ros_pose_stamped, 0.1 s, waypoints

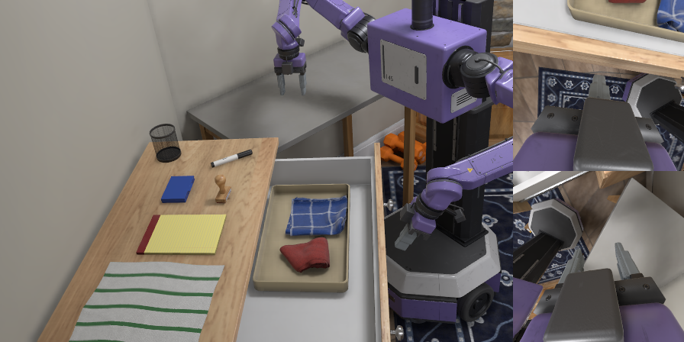R 406 -257 267, 1 1 -100, 69 -72 0, 60. L 505 366 97, 35 -28 -90, -64 -77 -1, 0. Base. Camera 1229 1135 1093, -34 -75 -57, -85 50 -14
right_pose: {position: {x: 0.4064, y: -0.2574, z: 0.2672}, orientation: {x: -0.928, y: -0.371, z: -0.005, w: 0.002}}
right_gripper: {position: 0.0598}
left_pose: {position: {x: 0.5051, y: 0.3658, z: 0.0966}, orientation: {x: 0.915, y: -0.332, z: 0.216, w: 0.074}}
left_gripper: {position: 0.0000}
base: {forward: 0.0000, left: 0.0000, turn_left: 0.000}

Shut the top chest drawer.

right_pose: {position: {x: 0.4016, y: -0.2616, z: 0.2692}, orientation: {x: -0.922, y: -0.387, z: 0.001, w: -0.002}}
right_gripper: {position: 0.0604}
left_pose: {position: {x: 0.5605, y: 0.3218, z: 0.0966}, orientation: {x: 0.914, y: -0.331, z: 0.223, w: 0.076}}
base: {forward: -0.0003, left: 0.0000, turn_left: 0.003}
